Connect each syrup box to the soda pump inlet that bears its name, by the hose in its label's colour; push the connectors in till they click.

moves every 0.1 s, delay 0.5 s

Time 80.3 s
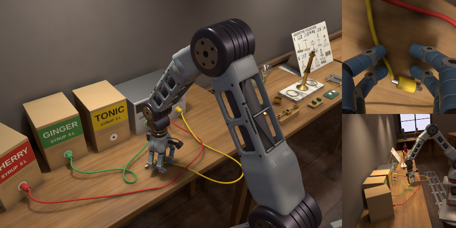C536 R493697442506600497454500411033t518473646i518523646m482525647r482473647e529562398

R492482501501490501500t500486506i500524510m500520508r500483508
R490481501500482502500t500486506r500482508
R488483501500476502500
R488486501501473502500
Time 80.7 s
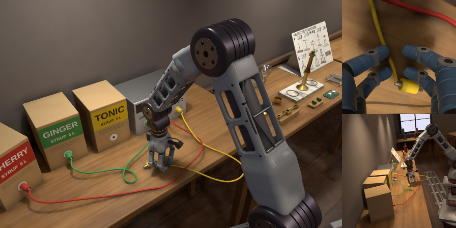C536 R493697442506600496454500411004t518485642i518505640m482507640r482489641e529562398

R489490501501473502500
R490493502500473502500
R490495501500474502500
R492496501500477502500
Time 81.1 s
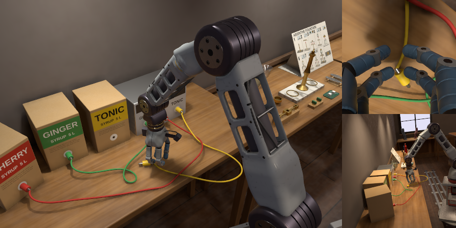C536 R489689443505600498472500404023t518479646i518517646m482518645r482481646e530560395

R494497501500482502500
R496498501499488501500
R498499500500493500500
R499500500500497500500
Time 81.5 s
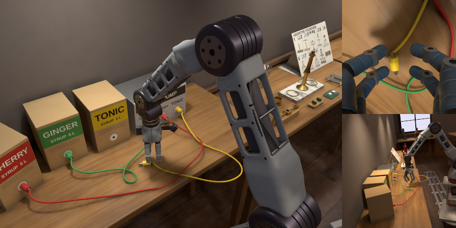C536 R484685444502600500512500401032t518476647i518524647m482523646r482476647e531558392

hold
hold
hold
R501503501500507501500
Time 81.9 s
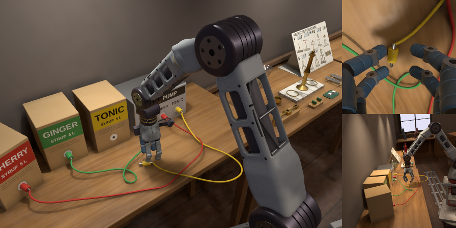C536 R481684444500600500535500406032t518476647i518524647m482523646r482476647e530558392

R501506502500514501500
R501512503499520501500
R501517502499522501500
R502520502500516501500
R501520501500507500500
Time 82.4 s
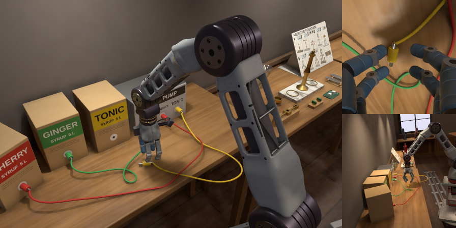C536 R481684444500600500537500407032t518476647i518524647m482523646r482476647e530558392

R500518501500502500500
R500513500
R500508500
R500506500
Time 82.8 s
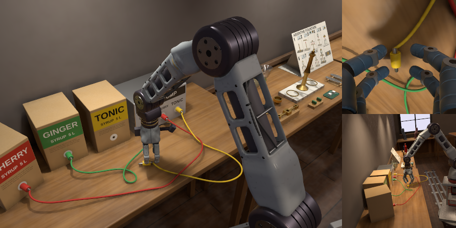C536 R482689445498600499511500401032t518476647i518524647m482523646r482476647e529560395

hold
hold
hold
Rt500502500i500498500m500499500r500502500
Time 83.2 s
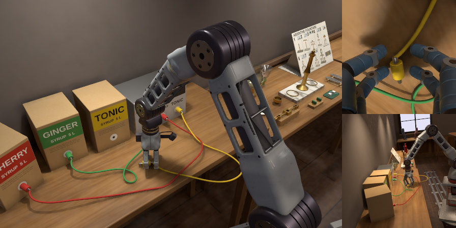C536 R482696445498600500504500400032t518476647i518524647m482523646r482476647e526563398

Rt500505500i500495500m500496500r500505500
R500500500500500501500i500494500r500505500
Rt500505500i500494500m500496500r500505500
Rt500505500i500494500m500496500r500505500
Rt500505500i500494500m500496500r500506500
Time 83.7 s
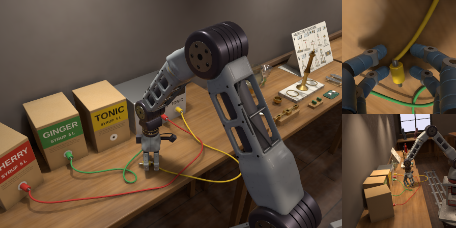C536 R482698445498600500505500400032t518476647i518524647m482523646r482476647e525564399

Rt500505500i500494499m500496500r500500499
Rt500505500i500493499m500501500r500500499
Rt500505500i500493499m500501500
Rt500505500
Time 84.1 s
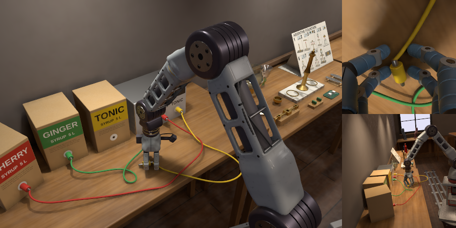C536 R482698445497600500505500400023t518481646i518520647m482520646r482480647e526564399

Rt500505500i500494500r500501500
Rt500506500
Rt500506499i500498499
Rt500509496i500487495m500489497r500511497
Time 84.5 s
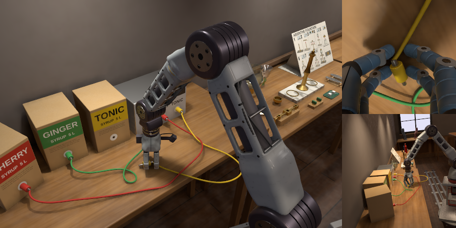C536 R482698445497600500505500400011t518488646i518514647m482518647r482481647e526564399

Rt500522487i500468482m500470486r500530486
Rt500533477i500453465m500456471r500544471
Rt501535474i500450460m500453466r500547466
R500497500m500454467r500546467
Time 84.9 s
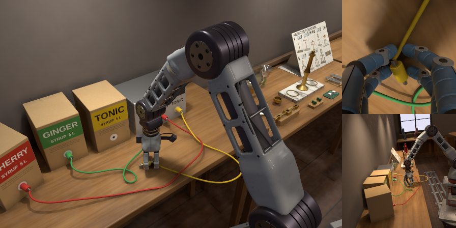C536 R482697445497600500504500400006t518491648i518512648m482519647r482481647e526564399

R500491500i500452461r500545468
R499483500500503501500
R496476500500507501500t501534475
R493473501500512502500
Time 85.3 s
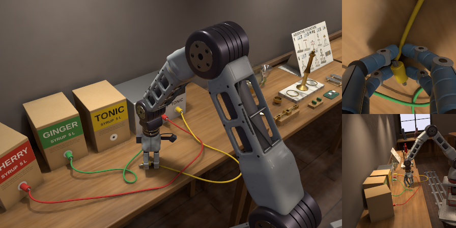C536 R482698445497600500504500400002t518493647i518511647m482516646r482485646e526564399

R489473502500518503500
R485477502500524502500
R483484502500528501500
R481490502500529501500
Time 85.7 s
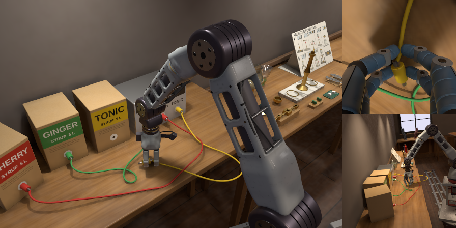C536 R482694445497600500503500400001t518494647i518510647m482516646r482485645e527562397

R481493503500530501500
R480497504501530501500
R480500504500530501500
R479502505500530500500i500455462
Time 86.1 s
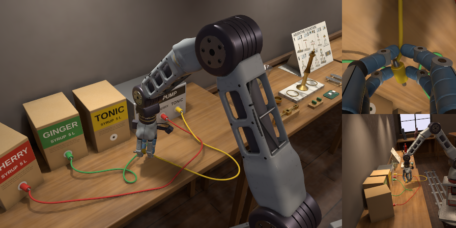C536 R477683446494600501477500403000t518494647i518510647m482516646r482485645e530558392

R477505507500530500500
R477510510500527500500
R477513513500523500500
R479514514500517500500
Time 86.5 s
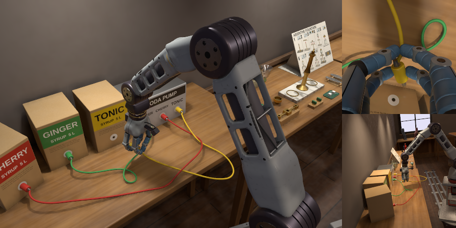C536 R469680447494600505437500422000t518495646i518508646m482516646r482485645e527560392

R483513514500510501500
R489510512500505501500
R493507509
R496504506
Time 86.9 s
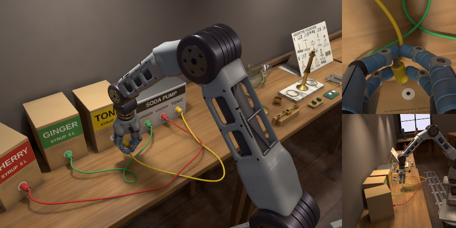C536 R460682450497600507411500455000t518495646i518508646m482516646r482485645e520565395

hold
hold
hold
R500500500501499500500
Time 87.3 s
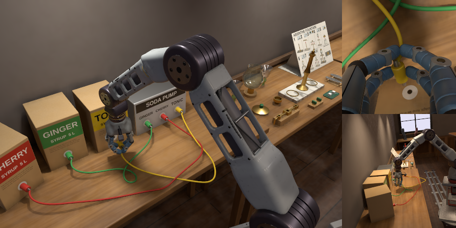C536 R452688456498600507404500472000t518495646i518508646m482516646r482485645e513572400

R500500502501496500500
R499499504501493500500
R499499505501493500500
R499500504501495500500
R498500504
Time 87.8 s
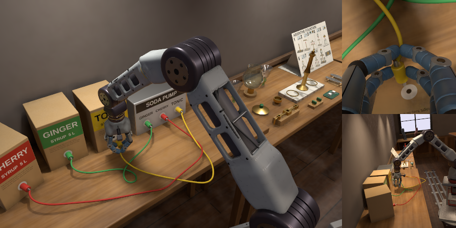C536 R451689457497600507404499472000t518495646i518508646m482516646r482485645e512573401

R497500504500499500500
R497500504
R497500504
R497500504
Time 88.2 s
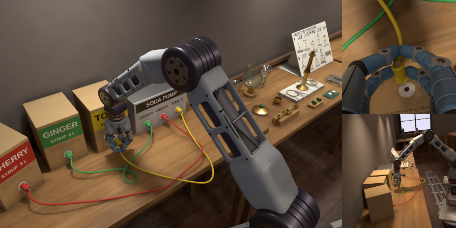C536 R451688459497600508407500464000t518495646i518508646m482516646r482485645e512573401

R497500504
R497500504
R496499505
R496499505
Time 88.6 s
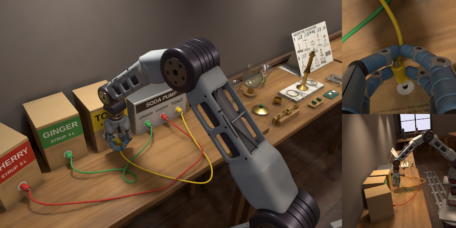C536 R450688460497600509408500462000t518495646i518508646m482516646r482485645e512574402

R496499505
R496499505
R496499506
R496498506
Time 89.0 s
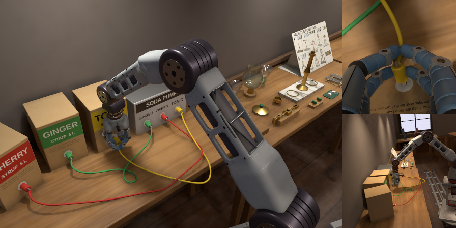C536 R449688462497600508407500462000t518495646i518508646m482516646r482485645e511576403

R495498507
R494498508
R495498507
R496498506
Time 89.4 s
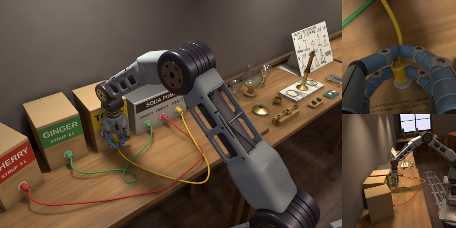C536 R447689464497600508407500462000t518495646i518508646m482516646r482485645e510577404

hold
hold
R499498502t501527481i500459469m500459473r500540473
R501498499t500505494i500483488m500481490r500519490
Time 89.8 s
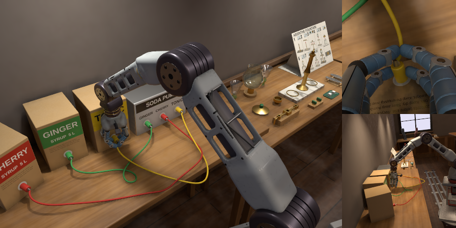C536 R447688465497600508407500462000t518495646i518508646m482515646r482485645e509578405

R501497499t500477501i500517500m500511500r500489500
R502495498t500468501i500530500m500522501r500477501
R504489496t500468502i500534501m500525501r500475501
R506484492t500485501i500521501m500517501r500483501
R509476487t500496500i500507500m500505500r500494500
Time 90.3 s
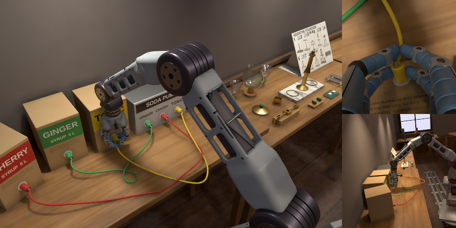C536 R447688465497600508407500462000t518495646i518508646m482516646r482485645e509578405

R513469481
R518465476t500501500i500498500r500501500
R520464472
R522464470
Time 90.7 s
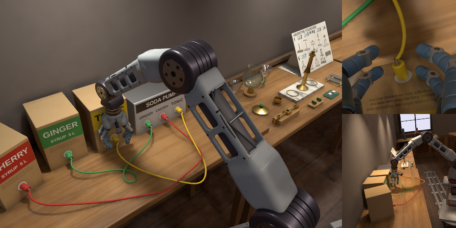C536 R448685464496600509407500462058t518462647i518536646m482537647r482464646e511576404

R522465469
R521470472
R517475476
R513482483
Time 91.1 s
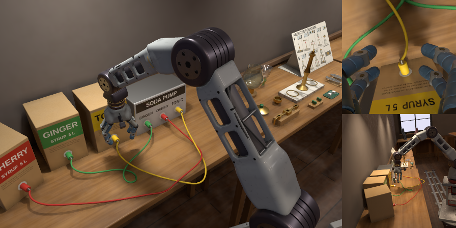C536 R454672455496600509407500462061t518462647i518539646m482539647r482461646e518566396

R509488488
R504495494
hold
hold
